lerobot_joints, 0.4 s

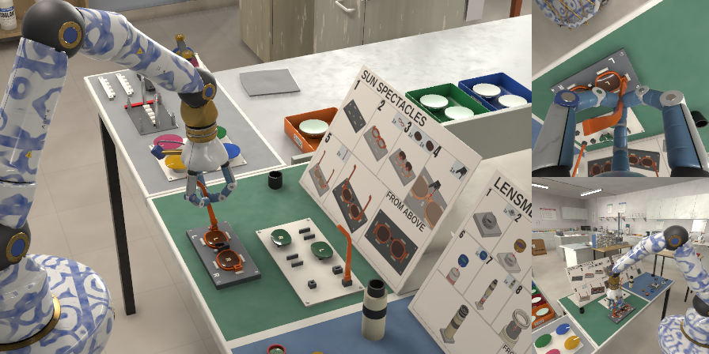R joints -38 27 -14 105 4 48 -11, 464 189 86, 3 -6 -100, 82 57 -1, 2, tips 0 -10 132, 10 5 132, -6 3 130. Torso joints 542. Base. Camera 96 -1145 1033, 29 79 -54, 94 -35 -1
{"j1.pos": -38.4, "j2.pos": 27.5, "j3.pos": -14.3, "j4.pos": 105.4, "j5.pos": 3.8, "j6.pos": 47.9, "j7.pos": -11.3, "grip.pos": 2, "thumb_x.pos": 0.0, "thumb_y.pos": -10.4, "thumb_z.pos": 132.4, "index_x.pos": 9.6, "index_y.pos": 4.8, "index_z.pos": 131.9, "middle_x.pos": -5.7, "middle_y.pos": 3.2, "middle_z.pos": 130.2, "t1.pos": 542.1, "forward.pos": 0.0, "left.pos": 0.0, "turn_left.pos": 0.0}

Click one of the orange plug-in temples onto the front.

{"j1.pos": -38.0, "j2.pos": 29.9, "j3.pos": -13.9, "j4.pos": 105.3, "j5.pos": 4.3, "j6.pos": 46.0, "j7.pos": -11.6, "grip.pos": 15, "thumb_x.pos": 0.0, "thumb_y.pos": 13.1, "thumb_z.pos": 111.1, "index_x.pos": -20.0, "index_y.pos": -11.1, "index_z.pos": 99.7, "middle_x.pos": 19.0, "middle_y.pos": -11.1, "middle_z.pos": 102.1, "t1.pos": 540.7, "forward.pos": 0.2, "left.pos": 0.2, "turn_left.pos": 0.0}
